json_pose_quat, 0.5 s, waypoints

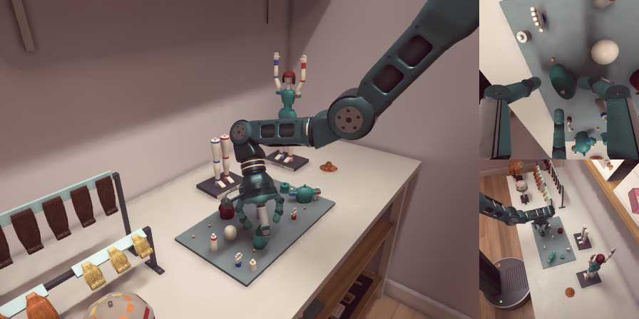R 425 123 64, -10 -11 -99, 75 -67 0, 66, tips 0 -42 152, 36 21 152, -36 21 152. Base. Camera -10 674 596, 61 -66 -44, -74 -67 -2
{"arm": {"position": [0.425, 0.123, 0.064], "rotation": [0.029, 0.910, 0.408, -0.066], "gripper": 0.066, "thumb": [0.000, -0.042, 0.152], "index": [0.036, 0.021, 0.152], "middle": [-0.036, 0.021, 0.152]}, "base": [0.000, 0.000, 0.000]}

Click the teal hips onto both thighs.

{"arm": {"position": [0.426, 0.124, 0.036], "rotation": [0.029, 0.910, 0.408, -0.065], "gripper": 0.067, "thumb": [0.000, -0.042, 0.153], "middle": [-0.037, 0.021, 0.152]}}
